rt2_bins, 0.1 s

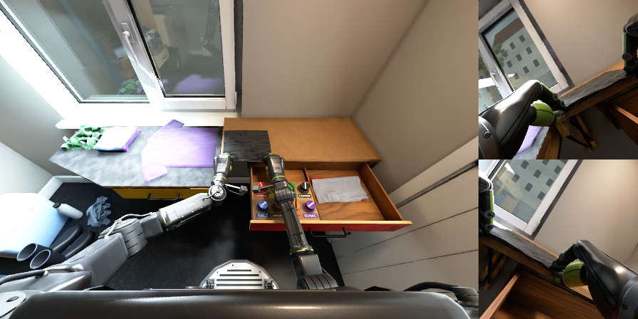R 594 -129 120, 75 13 -65, 65 -1 76, 0, tips 14 38 125, 25 48 125, 7 50 127, -10 40 59, -21 40 53. L 594 46 121, 75 -14 -64, -65 -1 -76, 0, tips 16 -40 125, 26 -49 125, 6 -48 126, -10 -40 59, -21 -40 53. Base. Head 0 50. Camera 99 1 717, 64 0 -77, 0 -100 0

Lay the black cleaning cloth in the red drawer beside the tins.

0 128 128 131 128 129 128 255 128 128 128 128 128 128 128 128 128 128 129 127 128 129 127 128 128 131 128 129 128 255 128 128 128 128 128 128 128 128 128 128 128 128 128 128 127 128 128 128 128 128
